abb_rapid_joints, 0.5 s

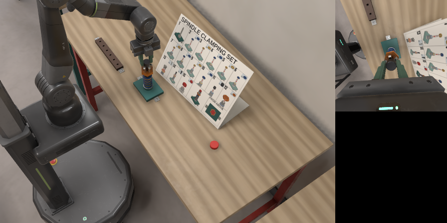R joints -1 20 103 1 58 100, 433 -54 1040, -1 1 -100, 99 -17 -1, 29. Torso joints 499. Base. Camera -72 -977 2249, 30 46 -83, 83 -55 0
MoveAbsJ [-1.1,19.8,103.0,1.0,57.5,100.4], vmax, fine, tool0;
g_MoveTo 29.2;
Set_torso [499.2];
Set_base [0.0,0.0,0.0];

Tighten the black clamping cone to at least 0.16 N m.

MoveAbsJ [-1.0,19.8,102.9,0.2,57.6,161.8], vmax, fine, tool0;
g_MoveTo 19.2;
Set_base [-0.1,-0.1,0.0];
